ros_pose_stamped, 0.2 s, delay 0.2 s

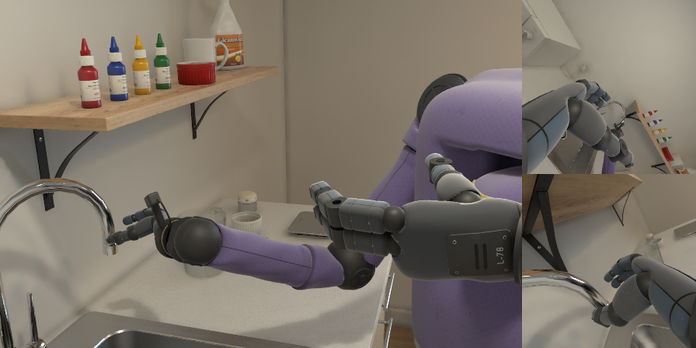R 538 -515 1156, 75 -60 -28, -63 -78 -1, 48, tips 17 9 106, 26 72 107, 7 72 107. L 431 50 1373, -17 -98 10, -95 19 23, 83, tips 17 11 104, 26 -92 107, 7 -92 107. Camera 699 377 1504, -42 -87 -28, -90 44 -3
right_pose: {position: {x: 0.5382, y: -0.5155, z: 1.1564}, orientation: {x: 0.754, y: -0.268, z: 0.567, w: 0.198}}
right_gripper: {position: 0.0480}
right_thumb: {thumb_x: 0.0167, thumb_y: 0.0088, thumb_z: 0.1055}
right_index: {index_x: 0.0263, index_y: 0.0724, index_z: 0.1066}
right_middle: {middle_x: 0.0072, middle_y: 0.0724, middle_z: 0.1066}
left_pose: {position: {x: 0.4308, y: 0.0496, z: 1.3733}, orientation: {x: 0.487, y: -0.461, z: 0.408, w: 0.619}}
left_gripper: {position: 0.0826}
left_thumb: {thumb_x: 0.0167, thumb_y: 0.0108, thumb_z: 0.1042}
left_index: {index_x: 0.0263, index_y: -0.0918, index_z: 0.1066}
left_middle: {middle_x: 0.0072, middle_y: -0.0917, middle_z: 0.1066}

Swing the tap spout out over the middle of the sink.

right_pose: {position: {x: 0.5546, y: -0.5232, z: 1.1535}, orientation: {x: 0.753, y: -0.268, z: 0.567, w: 0.198}}
right_gripper: {position: 0.0327}
right_thumb: {thumb_x: 0.0168, thumb_y: 0.0161, thumb_z: 0.1056}
right_index: {index_x: 0.0263, index_y: 0.0637, index_z: 0.1067}
right_middle: {middle_x: 0.0072, middle_y: 0.0637, middle_z: 0.1067}
left_pose: {position: {x: 0.4310, y: 0.0496, z: 1.3733}, orientation: {x: 0.486, y: -0.462, z: 0.409, w: 0.619}}
